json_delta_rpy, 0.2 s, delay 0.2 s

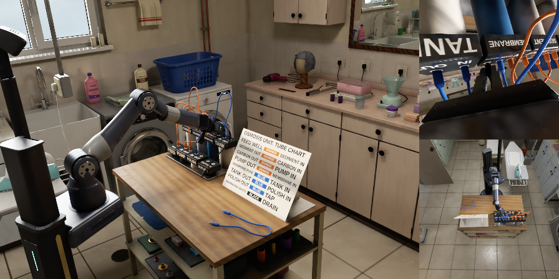R 801 -199 194, 84 11 -54, -13 99 -1, 13. Base. Camera -859 -1200 935, 78 50 -37, 51 -86 -6

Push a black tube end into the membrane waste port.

{"arm": {"position": {"x": 0.3, "y": -0.1, "z": 3.1}, "grip": 0.00}}
